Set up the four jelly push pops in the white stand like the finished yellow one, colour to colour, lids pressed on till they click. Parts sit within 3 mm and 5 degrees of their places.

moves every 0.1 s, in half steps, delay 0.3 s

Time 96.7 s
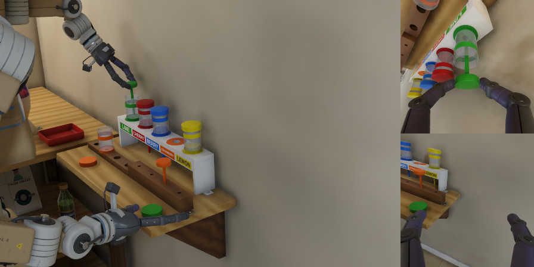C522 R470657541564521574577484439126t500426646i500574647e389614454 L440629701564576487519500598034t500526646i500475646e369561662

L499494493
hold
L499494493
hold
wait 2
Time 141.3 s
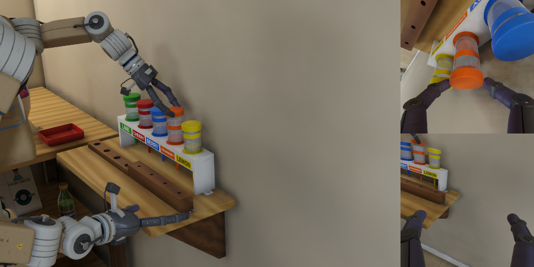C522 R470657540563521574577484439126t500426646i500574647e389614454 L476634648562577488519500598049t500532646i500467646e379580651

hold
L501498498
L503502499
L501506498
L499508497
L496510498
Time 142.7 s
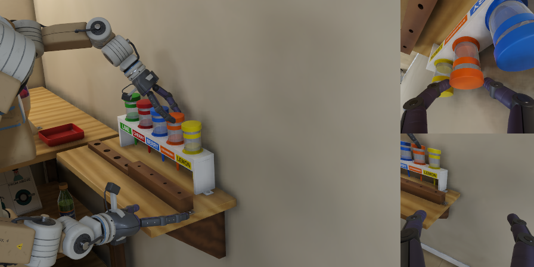C522 R470657540564521574577484439126t500426646i500574647e389614454 L476638648562577488519500598049t500532646i500467646e379581650

Lt500499500i500502500
Lt500502500i500498500
Lt500504500i500496500
Lt500505500i500495500
Lt500505500
Lt500503500i500498500
Lt500501500
L497492497
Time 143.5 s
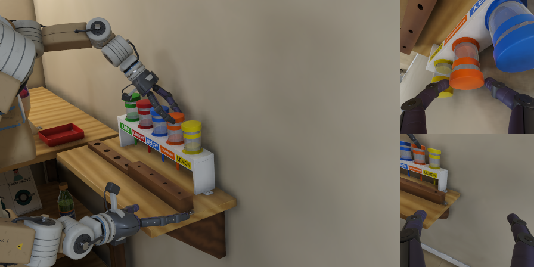C522 R470657540563521574577484439126t500426646i500574647e389614454 L476638648562577488519500598058t500537646i500463647e379581650

L497480497
L496472498
L493476497
L491484496
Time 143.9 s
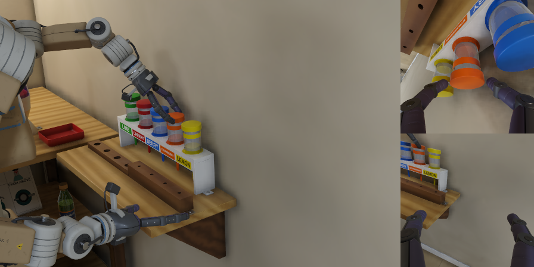C522 R470657540564521574577484439126t500426646i500574647e389614454 L476637648562577488519500598061t500539646i500461647e379581650

hold
hold
hold
Lt500490500i500510500
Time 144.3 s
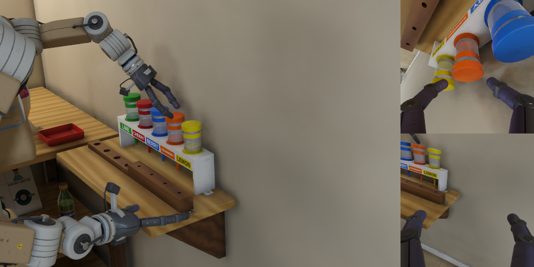C522 R470657540563521574577484439126t500426646i500574647e389614454 L475634647562577488519500598061t500539646i500461647e378580651

Lt500488500i500512500
Lt500488500i500512500
Lt500488500i500512500
Li500509500
Lt500496499i500506499
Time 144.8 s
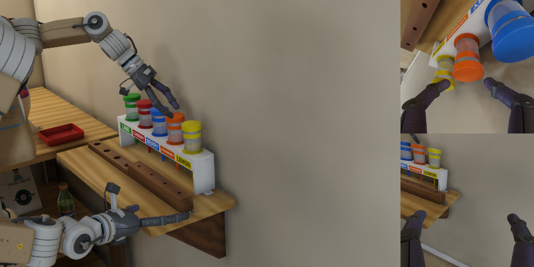C522 R470657540564521574577484439126t500426646i500574647e389614454 L475634647562577488519500598044t500530646i500470647e378580651

Lt500498500i500503500
Lt500497499i500504499
Lt500492498i500511497
Lt500499500i500501500
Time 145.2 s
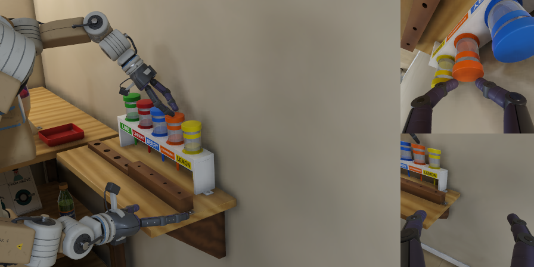C522 R470657540564521574577484439126t500426646i500574647e389614454 L475634647562577488519500598025t500521646i500480646e378580651

Lt500496499i500507498
Lt500501501i500499501
Lt500495499i500507498
L499502497t500502501i500497502
L498506499
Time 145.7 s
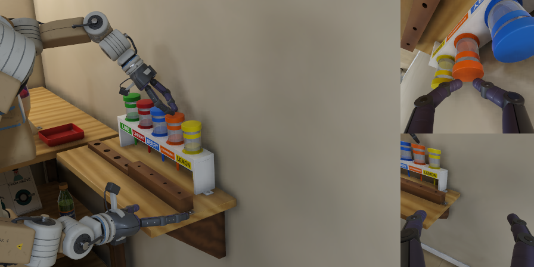C522 R470657540564521574577484439126t500426646i500574647e389614454 L475634647562577488519500598013t500516645i500486645e378580651

L496512498i500495502
L496514498
L494518498
L494522500i500497501
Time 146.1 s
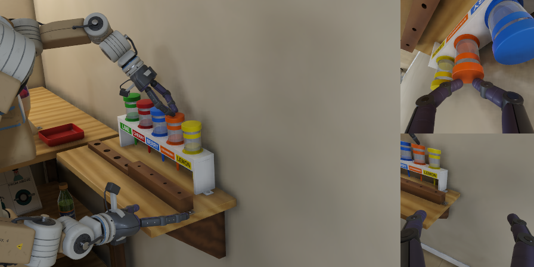C522 R470657540564521574577484439126t500426646i500574647e389614454 L475635647562577488519500598015t500516645i500485646e378581651

L494524500t500502501
L494524500
Li500497501
Lt500497500i500505499
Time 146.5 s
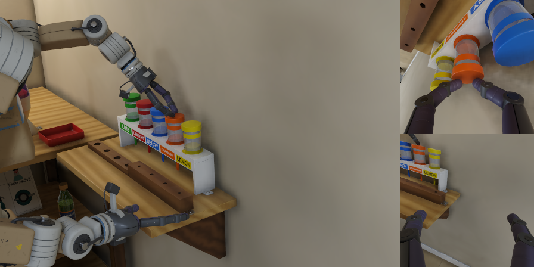C522 R470657540564521574577484439126t500426646i500574647e390614454 L475636647564576488519500598015t500516645i500484646e377581651

Lt500492498i500512496
Lt500489496i500517493
L493510495t500492497i500513495
L495476491t500507502i500493502
L495442491t500525504i500470506
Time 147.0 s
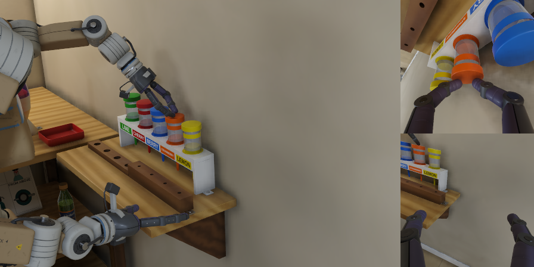C522 R470657540564521574577484439126t500426646i500574647e390614454 L475636648564576489519499598007t500514644i500490644e377581651

L497416492t500532503i500462505
L485422489t500525501i500469503
L472432480
L454448470
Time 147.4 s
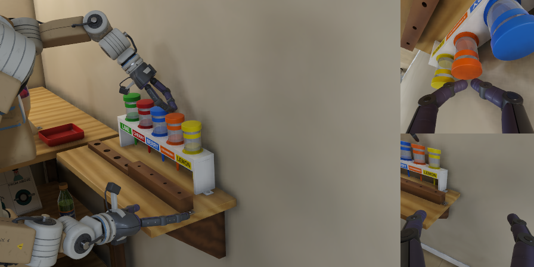C522 R470657541564521574577484438126t500426646i500574647e389614454 L475629647562577488519500598027t500525646i500481645e378577652

L435470458e457498526
L422488448e443492533
L415502443e440494530
L419506445e447492524
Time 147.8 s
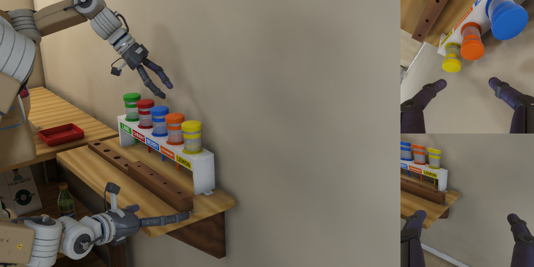C522 R470657540563521574577484439126t500426646i500574647e389614454 L468617643563577488519499598069t500543646i500458647e372575657

L431506452e458492517
L446506463
L463504474
L478502485
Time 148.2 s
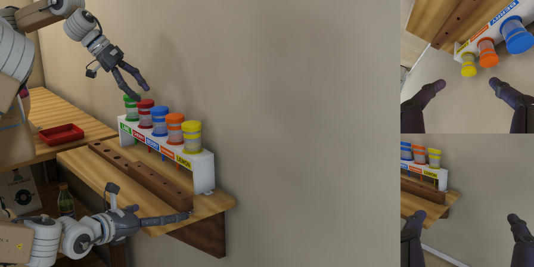C522 R470657540563521574577484439126t500426646i500574647e389614454 L452617632563577489519499598069t500543646i500458647e361574662

hold
hold
hold
hold
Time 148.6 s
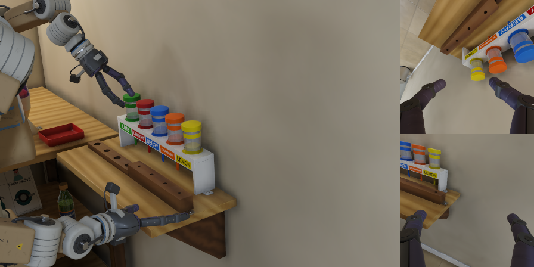C522 R470657540563521574577484439126t500426646i500574647e389614454 L446618628562577488519500598069t500543646i500457647e358574663

hold
hold
hold
hold
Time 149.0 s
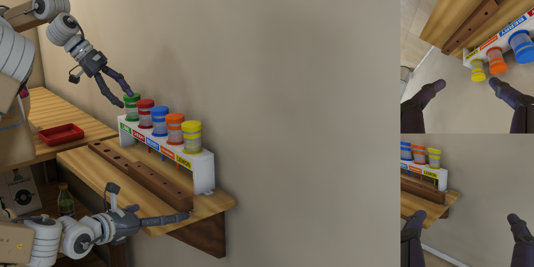C522 R470657540564521574577484439126t500426646i500574647e389614454 L445618628562577488519500598069t500543646i500457647e358574663

hold
hold
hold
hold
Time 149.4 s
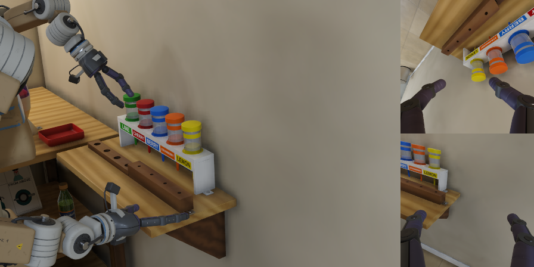C522 R470657540564521574577484439126t500426646i500574647e389614454 L446618628562577488519500598069t500543646i500457647e358574663

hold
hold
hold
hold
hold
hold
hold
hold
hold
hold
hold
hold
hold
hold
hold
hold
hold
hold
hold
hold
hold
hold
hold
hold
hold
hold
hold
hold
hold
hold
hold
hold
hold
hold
L499496497
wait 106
done
